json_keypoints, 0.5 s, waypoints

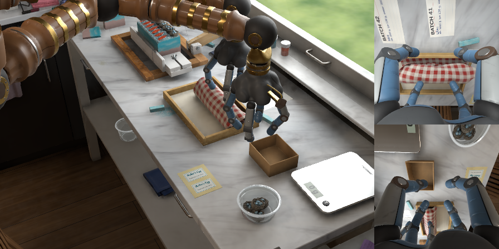R 727 -235 134, 0 0 -100, -71 70 1, 68, tips 0 -44 179, 44 0 179, 0 43 179, -44 0 179. L 811 22 85, -1 1 -100, 72 -70 -1, 122, tips 0 70 179, 70 0 179, -1 -71 178, -71 -1 178. Base. Camera 134 -1141 965, 32 73 -61, 90 -43 -4
{"right": {"points": [727.7, -235.6, 253.6, 758.5, -266.0, 133.4, 696.1, -204.1, 133.9], "thumb": [0.0, -44.0, 179.3], "index": [44.0, -0.3, 178.6], "middle": [0.1, 43.4, 179.3], "ring": [-43.5, 0.0, 178.8]}, "left": {"points": [811.8, 21.2, 204.7, 861.8, -27.6, 84.1, 760.3, 71.4, 85.3], "thumb": [0.0, 70.1, 178.6], "index": [69.6, -0.4, 178.6], "middle": [-0.6, -71.4, 178.5], "ring": [-70.7, -0.9, 178.3]}, "base": [0.0, 0.0, 0.000]}

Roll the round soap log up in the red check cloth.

{"right": {"points": [729.1, -235.8, 252.8, 759.5, -266.0, 132.5, 697.3, -204.5, 133.1], "thumb": [0.0, -43.8, 178.7], "index": [44.1, -0.4, 178.5], "middle": [0.2, 43.6, 179.3], "ring": [-43.1, 0.1, 178.8]}, "left": {"points": [856.6, 22.4, 194.4, 907.5, -25.8, 74.6, 807.5, 71.6, 74.2], "thumb": [0.0, 70.7, 178.7], "index": [70.4, -0.3, 178.7], "middle": [0.1, -70.3, 179.1], "ring": [-68.7, 1.1, 179.3]}, "base": [0.5, -0.3, 0.000]}
